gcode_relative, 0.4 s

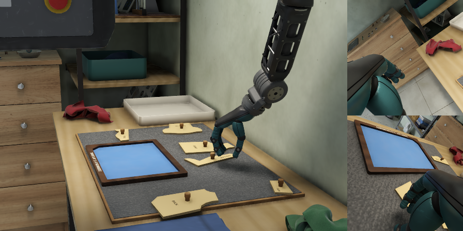R 144 -510 61, -1 0 -100, 71 71 -1, 29, tips 15 25 124, 21 69 125, 4 69 125, -12 70 122. L 459 -4 332, 0 0 -100, -100 0 0, 96, tips 15 12 123, 21 -106 124, 4 -106 125, -13 -107 122. Base. Camera -971 -9 478, 93 -29 -25, -29 -96 1

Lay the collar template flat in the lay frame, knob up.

T1 G91 G1 X12.4 Y2.2 Z-18.2 A0.0 B0.0 C0.0 S29.4
